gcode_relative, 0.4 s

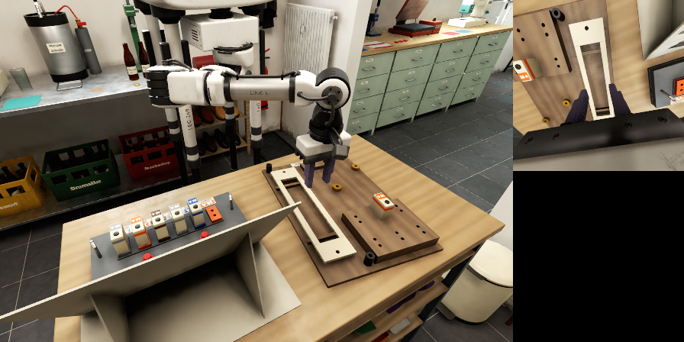R 724 -32 166, -1 0 -100, -17 -99 0, 38. Base. Camera 1094 -418 579, -69 41 -60, 51 86 -1

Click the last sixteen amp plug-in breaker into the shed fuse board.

G91 G1 X45.0 Y83.1 Z-3.6 A0.1 B0.0 C-2.3 S38.0
